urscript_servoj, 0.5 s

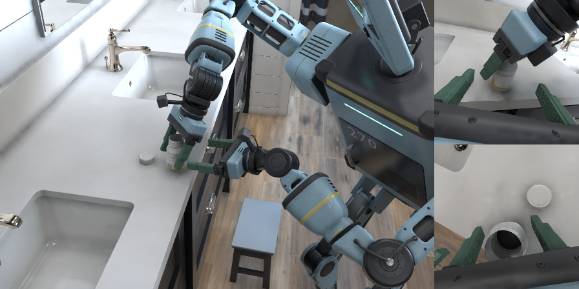R joints -10 134 31 117 83 -48 72, 548 -306 45, 46 -4 -89, -10 -99 0, 76. L joints 84 1 -70 100 -164 41 37, 494 -238 69, 48 -85 -20, -87 -49 0, 100. Torso joints 372. Camera 1014 543 748, -48 -67 -57, -82 57 2
servoj([-0.1790, 2.3403, 0.5347, 2.0490, 1.4563, -0.8314, 1.2484]) # right
rq_move(78) # right
servoj([1.4640, 0.0156, -1.2199, 1.7459, -2.8613, 0.7182, 0.6482]) # left
rq_move(23) # left
set_torso([0.372])

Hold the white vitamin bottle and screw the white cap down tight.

servoj([-0.0372, 2.2591, 0.6165, 2.0254, 1.6896, -1.0251, 0.5974]) # right
servoj([1.4642, 0.0126, -1.2208, 1.7384, -2.8602, 0.7143, 0.6472]) # left
